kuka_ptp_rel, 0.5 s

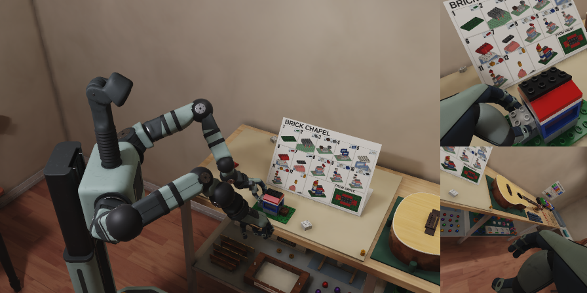R joints 157 45 45 102 62 -17 -40, 514 -271 333, -1 -1 -100, 100 8 -1, 45, tips 12 10 104, 19 68 105, 5 68 105, -8 34 55. L joints 114 18 38 104 55 33 62, 581 201 58, 44 -26 -86, -52 -86 0, 26, tips 13 -19 104, 20 -58 105, 6 -58 105, -9 -36 47. Torso joints 698. Base. Camera 427 -1229 1335, -1 81 -58, 100 -1 -2

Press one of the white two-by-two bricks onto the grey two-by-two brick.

R: PTP_REL {A1 -0.06, A2 -0.05, A3 0.00, A4 -0.05, A5 -0.03, A6 0.00, A7 0.00}
R: GRIP(45.2)
L: PTP_REL {A1 -0.66, A2 -0.20, A3 -0.19, A4 -0.45, A5 -0.36, A6 0.34, A7 -0.05}
L: GRIP(10.7)
